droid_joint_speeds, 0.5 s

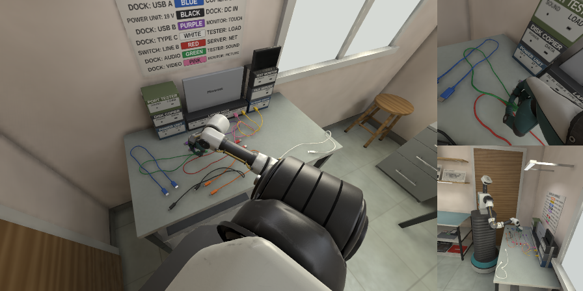R joints -5 39 109 40 -66 23, 420 -362 857, -8 22 -97, 99 -10 -11, 0, tips 18 35 106, 19 56 108, 7 45 63, -10 43 56, -22 42 51. Torso joints 396. Base. Head -50 50. Camera 45 -64 1493, 40 -49 -77, -77 -64 1

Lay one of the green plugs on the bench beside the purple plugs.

[0.42, -0.02, -0.49, 0.95, -0.19, -0.99, 1.00, 0.000, 0.000, 0.000, 0.000, 0.000, 0.000, 0.000, 0.000, 0.000, 0.000, 0.000, 0.000, 0.000, 0.000, 0.000, 0.000, 0.000, 0.000, 0.000, 0.00, 0.00]
